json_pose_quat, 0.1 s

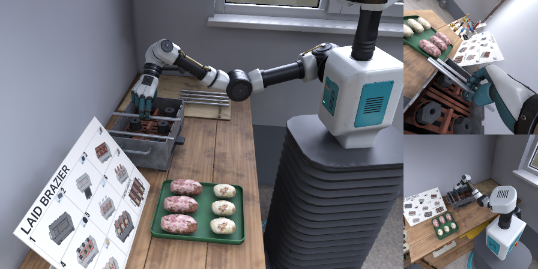R 701 -112 974, 17 15 -97, 27 94 20, 7, tips 16 36 124, 24 58 125, 7 58 125, -10 42 56, -22 42 51. Base. Camera 638 867 1561, -12 -82 -57, -99 12 3
{"arm": {"position": [0.701, -0.112, 0.974], "rotation": [0.076, 0.143, 0.983, 0.089], "gripper": 0.007, "thumb": [0.016, 0.036, 0.124], "index": [0.024, 0.058, 0.125], "middle": [0.007, 0.058, 0.125], "ring": [-0.010, 0.042, 0.056], "little": [-0.022, 0.042, 0.051]}, "base": [0.000, 0.000, 0.000]}

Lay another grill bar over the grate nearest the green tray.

{"arm": {"position": [0.717, -0.092, 0.963], "rotation": [0.082, 0.137, 0.983, 0.093], "gripper": 0.000, "thumb": [0.017, 0.048, 0.120], "index": [0.023, 0.052, 0.122], "middle": [0.006, 0.051, 0.122], "little": [-0.021, 0.041, 0.051]}}
